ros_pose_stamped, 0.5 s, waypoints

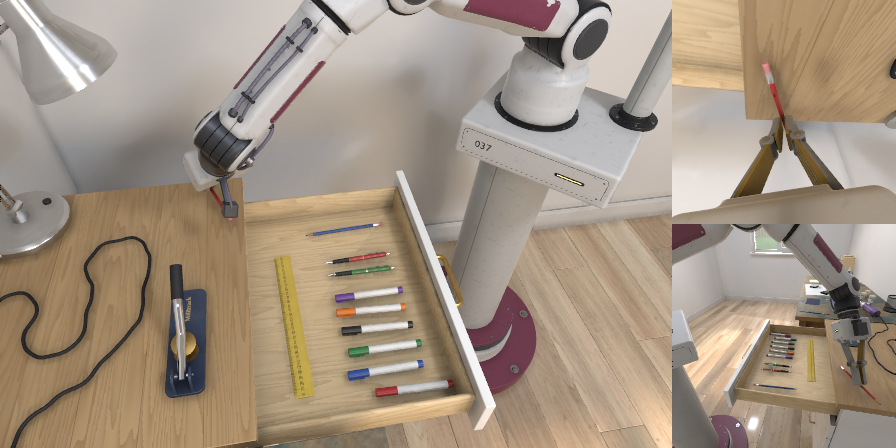R 518 -459 146, -25 -57 -78, 93 -37 -3, 6. Camera 971 168 804, -56 -39 -73, -58 81 1
pose: {position: {x: 0.5179, y: -0.4592, z: 0.1462}, orientation: {x: 0.778, y: 0.534, z: -0.280, w: 0.175}}
gripper: {position: 0.0059}

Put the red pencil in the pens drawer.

pose: {position: {x: 0.4595, y: -0.3499, z: 0.1489}, orientation: {x: 0.535, y: 0.717, z: -0.361, w: 0.264}}
gripper: {position: 0.0000}
